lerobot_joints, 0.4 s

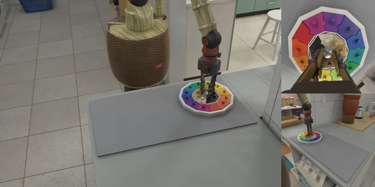R joints 1 25 35 90 0 30 71, 589 -11 54, 0 0 -100, -95 -30 0, 26. Torso joints 316. Base. Camera 1355 -893 922, -67 44 -60, 58 81 -6
{"j1.pos": 1.2, "j2.pos": 24.9, "j3.pos": 34.7, "j4.pos": 89.7, "j5.pos": -0.1, "j6.pos": 30.3, "j7.pos": 71.5, "grip.pos": 20, "t1.pos": 316.4, "forward.pos": 0.0, "left.pos": 0.0, "turn_left.pos": 0.0}

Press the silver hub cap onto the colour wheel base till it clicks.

{"j1.pos": 1.2, "j2.pos": 24.5, "j3.pos": 34.9, "j4.pos": 90.1, "j5.pos": -0.2, "j6.pos": 30.1, "j7.pos": 71.6, "grip.pos": 31, "t1.pos": 316.1, "forward.pos": 0.3, "left.pos": 0.0, "turn_left.pos": 0.0}
